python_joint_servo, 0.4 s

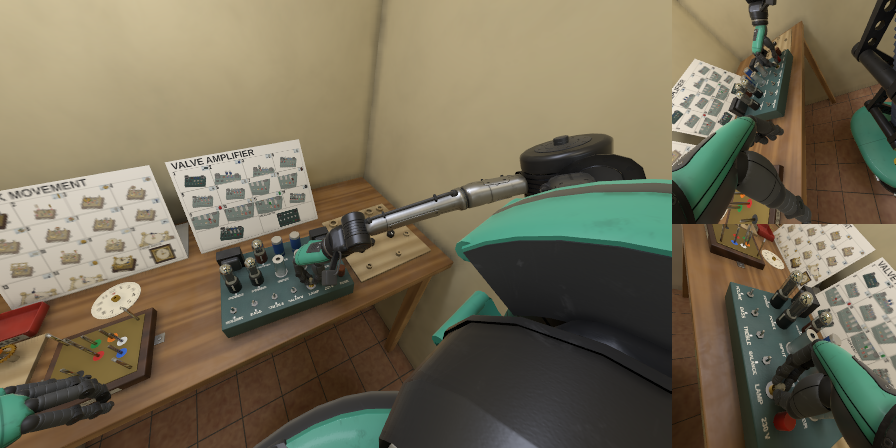R joints 80 77 -112 126 45 -34 36, 376 -202 84, -1 0 -100, 83 56 -1, 2, tips 15 38 124, 24 55 125, 6 55 125, -10 43 56, -22 41 51. L joints 100 92 -116 128 108 -50 -52, 316 242 163, 0 0 -100, -26 97 0, 96, tips 15 12 123, 21 -106 124, 4 -106 125, -13 -107 122, -28 -104 102. Torso joints 385. Base. Head -37 42. Camera 74 -51 590, 58 -45 -68, -60 -80 1
right.servo_j([1.403, 1.337, -1.948, 2.205, 0.786, -0.590, 0.637])
right.gripper.move(0.002)
right.move_thumb(0.015, 0.038, 0.124)
right.move_index(0.024, 0.055, 0.125)
right.move_middle(0.006, 0.055, 0.125)
right.move_ring(-0.010, 0.043, 0.056)
right.move_little(-0.022, 0.041, 0.051)
left.servo_j([1.742, 1.612, -2.026, 2.227, 1.891, -0.872, -0.912])
left.gripper.move(0.096)
left.move_thumb(0.015, 0.012, 0.123)
left.move_index(0.021, -0.106, 0.124)
left.move_middle(0.004, -0.106, 0.125)
left.move_ring(-0.013, -0.107, 0.122)
left.move_little(-0.028, -0.104, 0.102)
torso.move(0.385)
base.move(0.000, 0.000, 0.000)
head.move(-0.645, 0.733)

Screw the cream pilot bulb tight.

right.servo_j([1.256, 1.170, -1.837, 2.301, 0.385, -1.215, 1.644])
right.gripper.move(0.000)
right.move_thumb(0.017, 0.051, 0.119)
right.move_index(0.022, 0.047, 0.122)
right.move_middle(0.006, 0.050, 0.122)
right.move_little(-0.021, 0.041, 0.051)
left.servo_j([1.743, 1.611, -2.025, 2.225, 1.893, -0.874, -0.912])
